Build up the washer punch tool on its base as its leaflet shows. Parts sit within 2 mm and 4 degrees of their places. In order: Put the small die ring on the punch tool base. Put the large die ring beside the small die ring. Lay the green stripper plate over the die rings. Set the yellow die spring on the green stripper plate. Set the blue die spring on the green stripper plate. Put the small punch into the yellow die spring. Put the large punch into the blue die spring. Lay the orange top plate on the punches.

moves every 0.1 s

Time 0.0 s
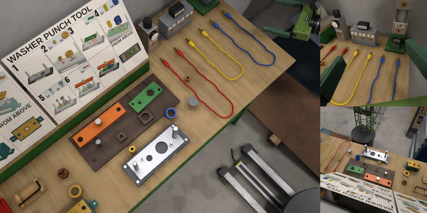C568 R600719425417528549544477587104e664589366

hold
B500500504
B501500516
B503500532
B504500546
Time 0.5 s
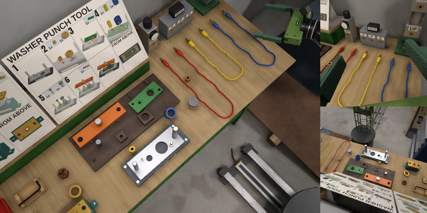C568 R587719417414528543538477590104e657589363

B505500557
B505499565
B506499569
B506499569
B506499566
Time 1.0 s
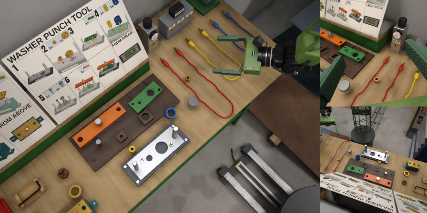C568 R544719380406528520514477596104e627589346

B505499559
B503498549
B502499536
B502500521
hold
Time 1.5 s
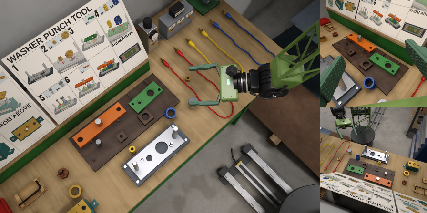C568 R525719354404528507500477597104e609589330

hold
hold
hold
R498502500498499499460
R496505500496499498460
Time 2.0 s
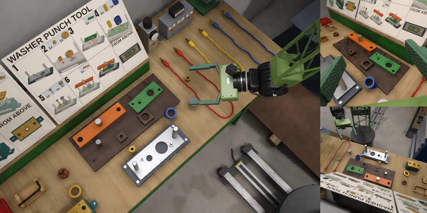C568 R525719355404529506500479598104e609590331

R492510499492498496460
R490513499489497494460
R490515501487497492460
R491516502486498490468
R493516503486499489500
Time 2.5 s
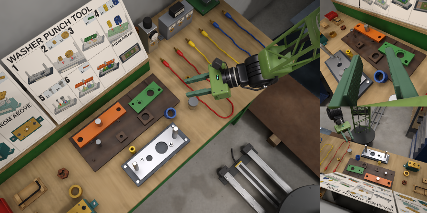C568 R519727355410543494494503600035e608592332

R496516504487500488500
R497516506488501487500
R498515507489502486500
R500515508491504485500
R501515509492506485500
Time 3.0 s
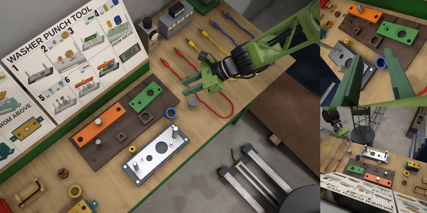C568 R518735359421560486501523597035e607594333

R501516510493507485500
R502516512495508484500
R504515513497509485500
R504514513498511486500
R505515514500512486500
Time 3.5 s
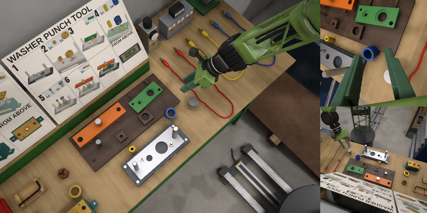C568 R520744366440580493527528592035e604595332

R505515515501513487500
R505514515502514488500
R505514516504514489500
R505513516505515492500
R505513517506516494500
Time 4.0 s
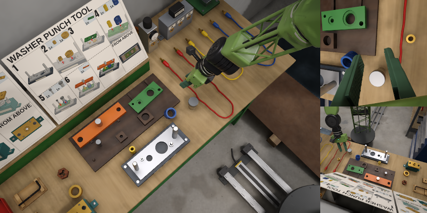C568 R523752375457590511555516582035e599598330

R506514518507516495500
R505515518507516495500
R506515518508516496500
R506514519508516497500
R506515519509516499500
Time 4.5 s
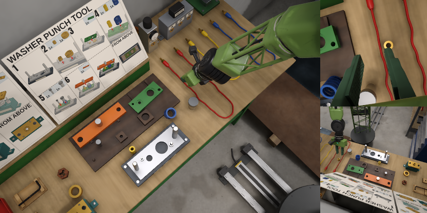C568 R526760385470589535578501563035e593603329

R506517519510516501500
R504518517510515503500
R503519516509513504500
R502518513508510505500
R501516508506508505500
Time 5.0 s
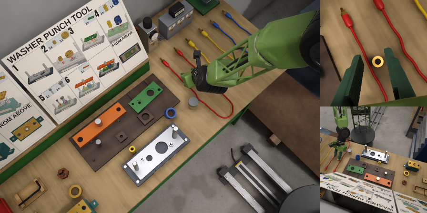C568 R528769393475581554590498544035e585614330

R501512504504505504500
R501509502
R501505500
hold
R500500500
hold
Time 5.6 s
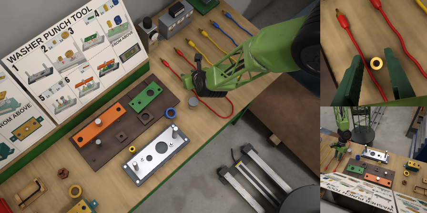C568 R528773394475578558592500540035e583618331

hold
hold
R500502500500501500500
R500505500
R500507500
R501507500501500500500
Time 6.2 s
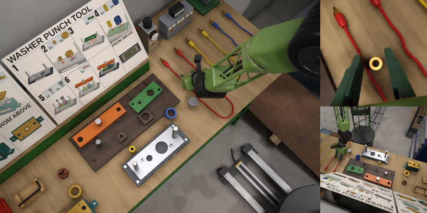C568 R528775395475578558592500539035e582620332

R500507500
R500506500
R500503500
R500501500
R500500500500500500465
hold
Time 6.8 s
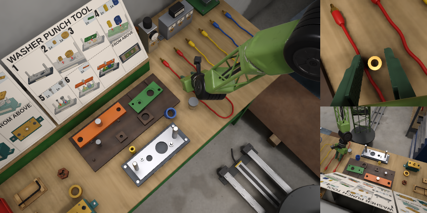C568 R528777395475577558592500539035e581622332

R500500500
hold
hold
hold
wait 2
R500494500
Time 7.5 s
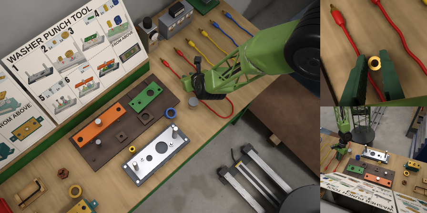C568 R528777395476577558592500539021e581622332

R499486498
R495477487499496498500
R489474475498492494500
R485479465496489492500
R483488460494487491500
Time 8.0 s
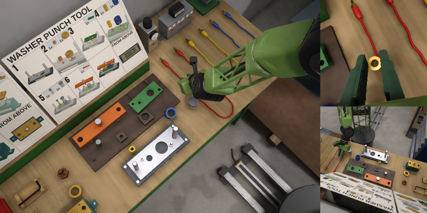C568 R524766385475581553587495549021e583612324

R483493460493486492500
R484493462493486493500
R485493465493484495500
R484494465493483497500
R484495466494483499500
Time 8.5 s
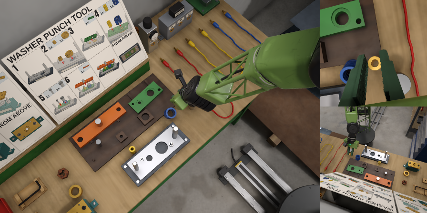C568 R515763364472589536569493572021e582605314

R484494466494483500500
R485494466494482501500
R485493467495482502500
R484494467495482503500
R485494466495482503500
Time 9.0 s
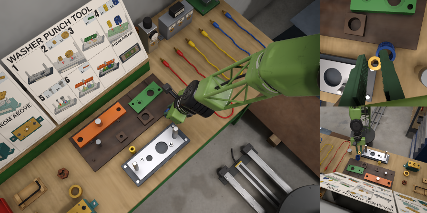C568 R506759345462591516541501591021e582602309

R485493466496482505500
R484492466497482506500
R483492466498483507500
R484493467499484508500
R484494467501484509500
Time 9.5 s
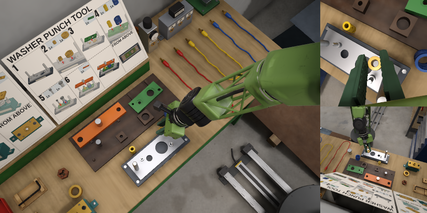C568 R498755329451587500512507599021e581600304

R482497465502485509500
R481505462503486509500
R482512462503487509500
R486521471503490507500
R492527483502493504500
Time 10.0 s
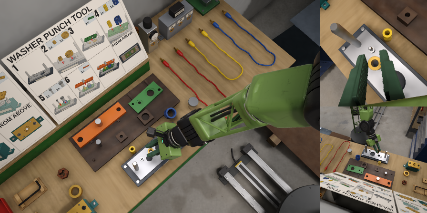C568 R489758309439579489485502599021e574606297

R496523493
R500515499
R501506500501500500500
hold
hold
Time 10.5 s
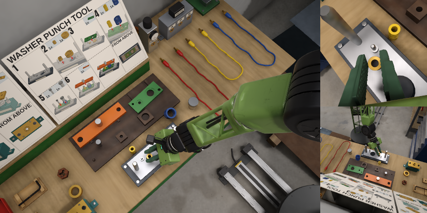C568 R487767306438577488481500598021e570612297

hold
hold
hold
R499505500
R498510500
R498509500
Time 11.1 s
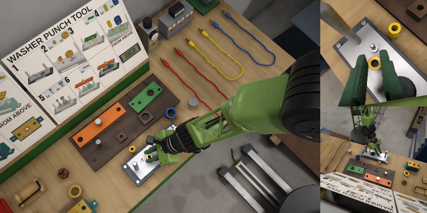C568 R487769306438578488481500598021e569613298

R499505500
R500503500
R500505500
R500506500
R500505500
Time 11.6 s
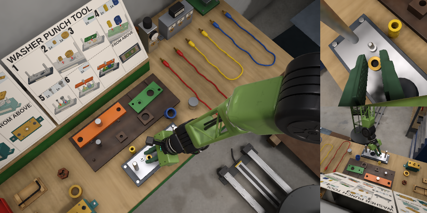C568 R487771306438578488481500598021e567616298

R500504500
R500504500
hold
hold
R500502500499500500510
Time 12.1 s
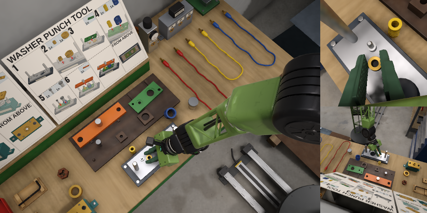C568 R487772306438577488481500598021e567616298

R500502500499500500506
hold
hold
hold
hold
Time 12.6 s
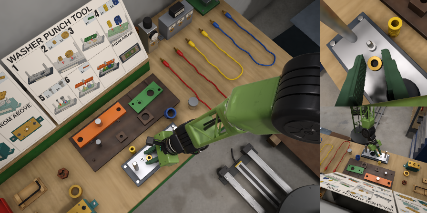C568 R487773306438577488481500598027e567617299

R500493500
R500486499500499499500
R500475499501496498500
R499468498501494497500
R498467497501493497500
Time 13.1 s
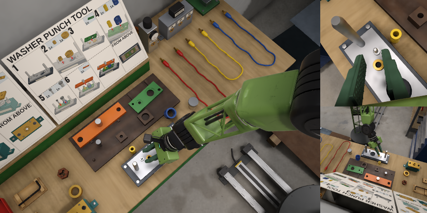C568 R486761305441579484474500597027e571609297

R496472497501492496500
R493476496501492496500
R493478495501492496500
R492480494501492496500
R489483494502491496500
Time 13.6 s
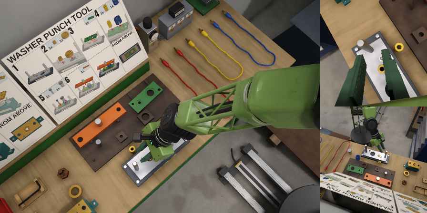C568 R483749303449583479462500592027e576601294

R486484492502490496500
R484486490502489495500
R480489489503488495500
R477492488504487494500
R475497487505485494500
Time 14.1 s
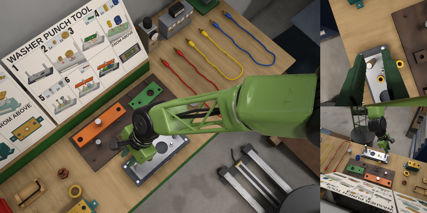C568 R473742298463589474442500582027e573603290

R473501487505484494500
R472504487505484494500
R473506488506484494532
R474508488507484495500
R474511488507484496500
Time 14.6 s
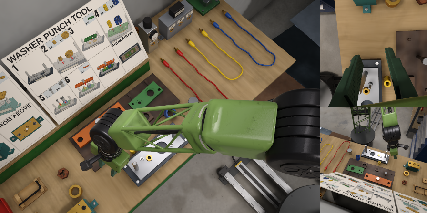C568 R457745290483596476418500558044e562617283

R474512489507484496500
R473513489507484496500
R472514489507484497500
R471516488507484497500
R470518488508484498500
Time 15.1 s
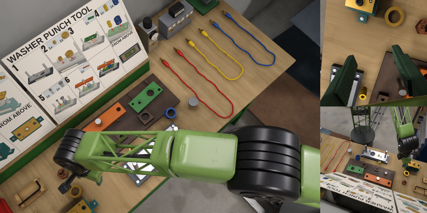C568 R442753284496599486405500530059e549639276

R468521488508484498500
R468524488508485499500
R469530489507486499500
R476531491506489500500
R484531495504492500500
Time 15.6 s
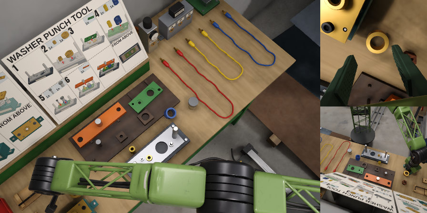C568 R426767279501600498400501505059e537671267

R492523497502495501500
R496516499501498501500
R499507500501499500500
hold
hold
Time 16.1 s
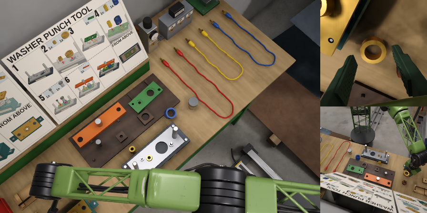C568 R425773278501600500400501501059e535680266

R501499500
hold
hold
R499502500
R499506500
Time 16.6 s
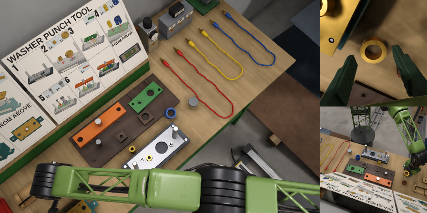C568 R425773278500600500400500501059e535680266

R500509499
R500510499500500501500
R500509500
R500507500
R500505500
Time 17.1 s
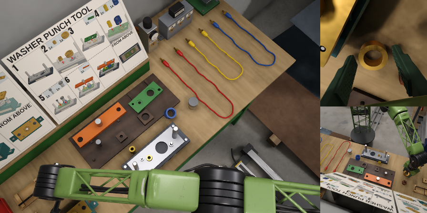C568 R425778278500600500400500501059e535682266

hold
R500501500
R500500500500500500460
R500500500500500500460
R500500500500500500460
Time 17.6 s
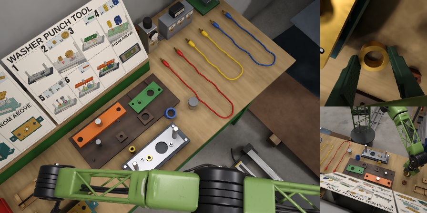C568 R425779278500600500400500501046e535683266

R500500500500500500490
R500500500500500500490
R500500500500500500490
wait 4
R500494501
R501486503500501500500
R504474513500502500500
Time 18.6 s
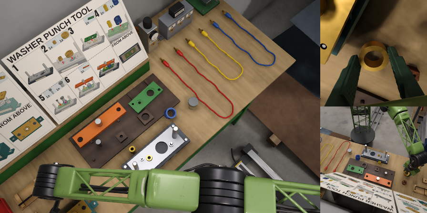C568 R425776278500600500400500502046e535681266

R508467523500503500500
R518465530499506500500
R527469532500507500500
R535475531500508500500
R541482528500510499500
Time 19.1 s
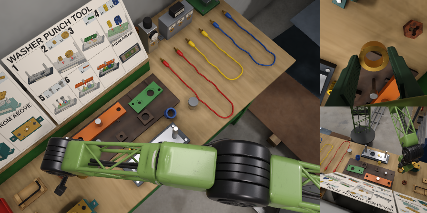C568 R436760294499600500401499513046e543654275

R546488527500511499500
R548492524500511499500
R549496522500511499500
R549500520500511499500
R550502519500511500500
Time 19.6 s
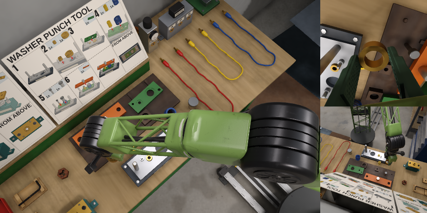C568 R463757307500600500406500534046e555628284

R551504518500511500500
R551505517500510499500
R551507516500509499500
R550509514500508499500
R547512512500507499500
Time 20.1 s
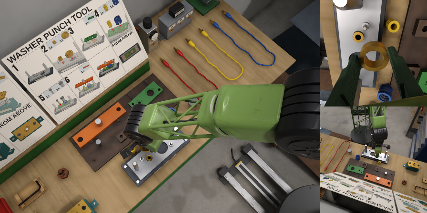C568 R488760315499600500413499549046e566613292

R535516506500505499500
R523519500500503499500
R511517498500502500500
R503512499
R500506499
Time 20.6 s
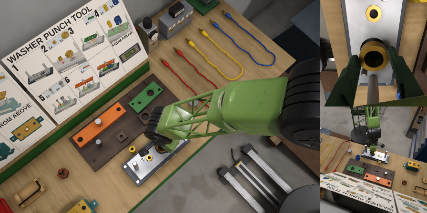C568 R502770317500600500417500556046e567614294

hold
hold
hold
R499501500
R499502500
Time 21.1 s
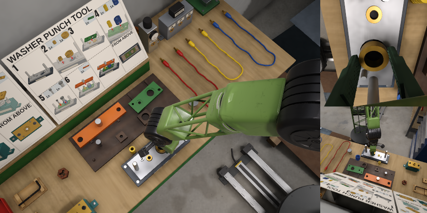C568 R502770317500600500417500555046e567614294

R500502500
R500502500
R500503500
R500505500
R500506500
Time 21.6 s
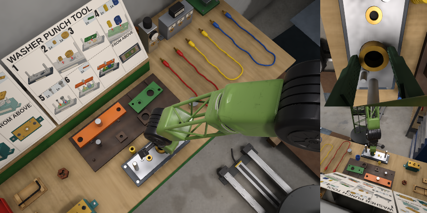C568 R502772317500600500417500555046e566615295

R500507500
R500504500
R500502500
hold
hold
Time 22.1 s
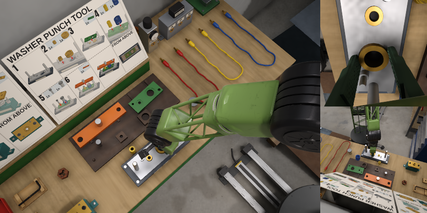C568 R502774317500600500417500555046e565617295

R500501500500500500510
R500501500500500500506
hold
hold
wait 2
R499495500
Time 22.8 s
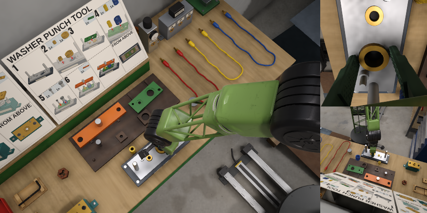C568 R502774317500600500417500555051e565617295

R499488500
R500475500
R500465500
R500460502
R499462506
